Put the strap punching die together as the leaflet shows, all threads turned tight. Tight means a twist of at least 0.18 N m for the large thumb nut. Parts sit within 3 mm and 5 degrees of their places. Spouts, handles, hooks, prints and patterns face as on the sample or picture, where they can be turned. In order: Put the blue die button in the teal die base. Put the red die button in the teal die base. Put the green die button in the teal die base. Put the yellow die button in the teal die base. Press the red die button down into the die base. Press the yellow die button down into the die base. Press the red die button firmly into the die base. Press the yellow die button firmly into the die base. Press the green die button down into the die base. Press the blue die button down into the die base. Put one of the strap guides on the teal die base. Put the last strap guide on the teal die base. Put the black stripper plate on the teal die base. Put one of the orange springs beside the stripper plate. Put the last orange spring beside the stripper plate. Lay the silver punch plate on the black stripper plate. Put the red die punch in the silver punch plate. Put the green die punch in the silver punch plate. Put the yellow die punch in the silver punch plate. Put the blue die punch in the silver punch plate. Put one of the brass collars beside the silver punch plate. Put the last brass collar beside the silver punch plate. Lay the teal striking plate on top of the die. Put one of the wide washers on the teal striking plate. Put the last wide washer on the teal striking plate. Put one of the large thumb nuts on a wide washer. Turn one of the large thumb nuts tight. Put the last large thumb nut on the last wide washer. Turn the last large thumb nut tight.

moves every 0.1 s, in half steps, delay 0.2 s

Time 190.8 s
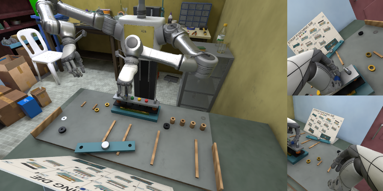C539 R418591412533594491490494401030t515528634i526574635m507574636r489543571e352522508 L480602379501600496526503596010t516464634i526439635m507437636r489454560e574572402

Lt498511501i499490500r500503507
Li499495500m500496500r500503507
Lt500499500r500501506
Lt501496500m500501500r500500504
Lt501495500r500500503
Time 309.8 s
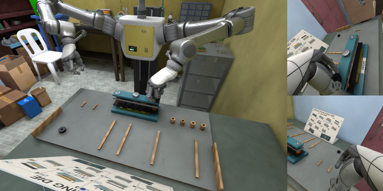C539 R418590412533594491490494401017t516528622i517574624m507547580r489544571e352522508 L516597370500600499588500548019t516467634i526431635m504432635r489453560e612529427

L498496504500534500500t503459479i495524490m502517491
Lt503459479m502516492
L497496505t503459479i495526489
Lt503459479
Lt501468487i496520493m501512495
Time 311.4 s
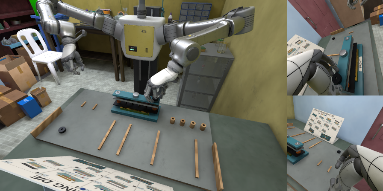C539 R418590412533594491490494401017t516528622i517574624m507547580r489544571e352522508 L516597370500600500591500542037t514475633i526422635m505423635r489454564e611528426

Li500501500r500502504
Lr500501503
Lm501500500
Lt500499500i500502500m501502500
Lt501496501i500504501m500505500
L502498501m500506500
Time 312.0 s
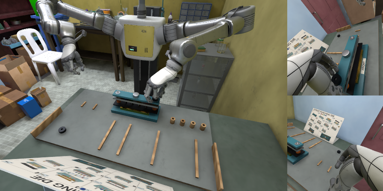C539 R418590412533594491490494401017t516528622i517574624m507547580r489544571e352522508 L515597370500600500586500551038t514476634i526423635m506423636r489456571e612528427

Lt501496500i500505500m500506500
Lt501495500i500507500m500506500
L501500503t501495500i500507500m500506500
Lt500501500i500506500m500501500
Lt501492498i499505498m500505498
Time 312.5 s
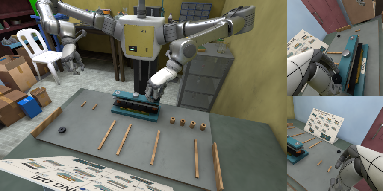C539 R418590412533594491490494401017t516528622i517574624m507547580r489544571e352522508 L515597370500600500586500551026t515472634i526429636m507429636r489456571e612528427

Lt503475491i498512495m499513494r500500498
Lt505460483i496519492m499520490r500500497
Lt505460482i497520492m499521490r500500497
Lt503469488i497515494m499517492r500500497
Lt503471489i497515495m499517493r500500497
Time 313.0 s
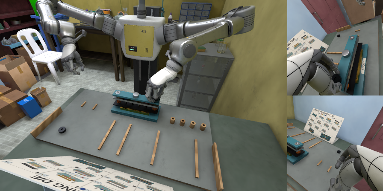C539 R418590412533594491490494401017t516528622i517574624m507547580r489544571e352522508 L515597370500600500586500551020t515468634i526433635m507431635r489456569e612528427

Lt503469488m499518492r500500497
L502498501500502500500t504464485i497517494m499520491r500499497
L502498501500520500500t504465485m499519491r500499497
L502498501500540500500t504464485i497518493r500499497
L503498499498552499500t504461482i496520492m499521490r500499497
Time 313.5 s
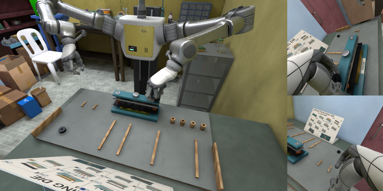C539 R418590412533594491490494401017t516528622i517574624m507547580r489544571e352522508 L515597370500600500586500551020t515468634i526433635m507431635r489456565e612528427

L502498501500552500500t505459480i496521491m499522489
L501498503500532500500t504459481r500499498
Lt504460481i497523491m500520490r500499499
L500496504500504500500t504460481
Lt504460481
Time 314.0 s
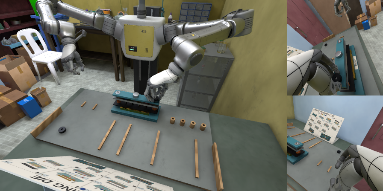C539 R418591412533594491490494401017t516528622i517574624m507547580r489544571e352522508 L516597369500600499599501516019t516468634i525432636m506433635r489454560e610530424

Lt504460481
L498496504501504498500t504460481
L498496504500518500500t503460481i495523490
L499498502500530500500t503460481e482510483
L499498502500524500500t503460481
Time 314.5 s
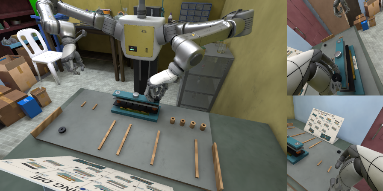C539 R418590412533594491490494401017t516528622i517574624m507547580r489544571e352522508 L516597370500600500599500513019t516467633i527433636m504433635r489454560e609530424

Lt503460481
Lt503460481
Lt503460481
Lt502460481i498525490
Rt499497503i500505504m499500505 Lt502460481
Rt497487510i501517511m498505524 Lt502460481
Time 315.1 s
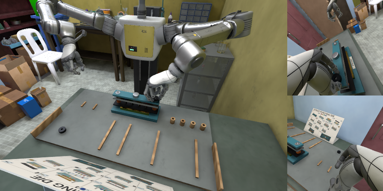C539 R418590412533594491490494401017t516528622i517574624m507547580r489544571e352522508 L516597370500600500600500502019t516468633i524431636m504434635r489454560e608531422

Rt494473512i505530512m498530547 Lt502460481i494521491
Rt494469507i506530506m500557548 Lt502460481
Rt496475501i503515501m501555531 L499496502t501460481
Ri504508498m501539509 Lt501460481i496522491
Rt499494499m501517500 Lt501460481
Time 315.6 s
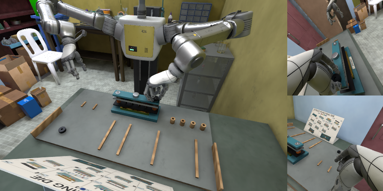C539 R418590412533594491490494401081t510499634i522607636m506585632r489544571e352522508 L516597370500600500600500501018t516468633i526434635m503433635r489454560e608531422

Lt501460481
R500500500t500503501i501502500m500498500 Lt500469487i497517493m502517492
R500504487499500502500t501508501i501500499m500492500 Lt499489497i498506498m501505498
R498510471500500504500t502511500i501496499m500489500 Lt500501500i499500500m500499500
R498514453503502508500t502510500i500492500m500489500 Li499499500
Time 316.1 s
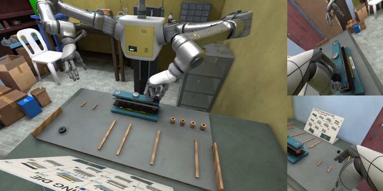C539 R418591411533594491490494401102t509491634i525609636m507610635r489544571e352522508 L516597370500600500600500501018t516468633i527434635m503433635r489454560e608532422

R497520439503502508500t501508500i500490500m500489500 Li499499500m500499500
R495522429502502510500t501509500i500489500m500489500 L500492500t500500499
R495524425501504512500t502510500i500489500m500489500e531500420 L502484501t500501500i500497500m500497500
R496522423501504512500t502510500i500490500m500489500e536500418 L505468503t499504500i500493500m501493500r500501503
R497522421503504512500t502510500i500490500m500489500 L512458503499496502500t499506500i499490499m502492500r500501506
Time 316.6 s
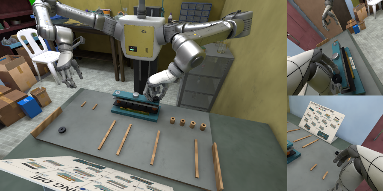C539 R417596396526596493489496401071t511507634i526595636m507592635r489544571e356522493 L515596370500600500600500500025t515472634i526431636m503431635r489454560e607531422

R496524423503504512500t502510500i500489500m500495500 L528466502502486505500t499504500i499493500m503495500r500501507
R497524421501504512500t501509500i500494500m500495500 L546480501503478508500i500498500r500501506
R497524421501504512500t500502500i500495500m500497500 L564490501504472511500r500501505
R497524421501504512500t500502500i500496500m500497500 L571494500503470512500i500501500r500502504
R494526422501502512500 L574496502505468513500
